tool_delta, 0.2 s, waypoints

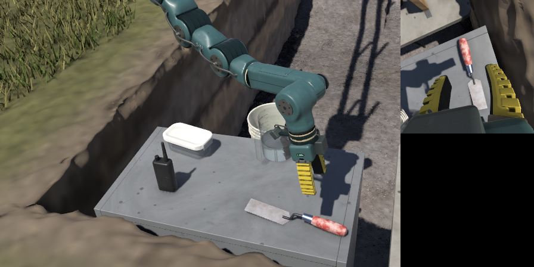R 186 772 842, 19 98 -10, -47 0 -88, 63. Base. Camera 938, -7 57 82, 99 13 0

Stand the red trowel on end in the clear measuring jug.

R496500519500500500499
